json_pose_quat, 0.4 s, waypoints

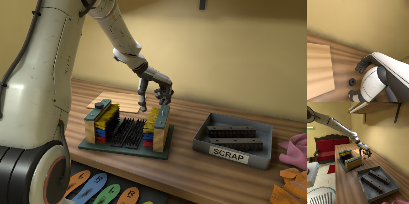R 755 65 53, 3 -2 -100, 85 -53 4, 77, tips 21 17 177, 34 116 178, 9 116 178, -14 57 94, -30 55 85. Base. Camera -147 -295 461, 86 35 -38, 39 -92 4
{"arm": {"position": [0.755, 0.065, 0.053], "rotation": [0.016, 0.874, 0.485, 0.009], "gripper": 0.077, "thumb": [0.021, 0.017, 0.177], "index": [0.034, 0.116, 0.178], "middle": [0.009, 0.116, 0.178], "ring": [-0.014, 0.057, 0.094], "little": [-0.030, 0.055, 0.085]}, "base": [0.000, 0.000, 0.000]}

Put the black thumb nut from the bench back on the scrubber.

{"arm": {"position": [0.755, 0.065, 0.047], "rotation": [0.017, 0.873, 0.487, 0.013], "gripper": 0.078}}
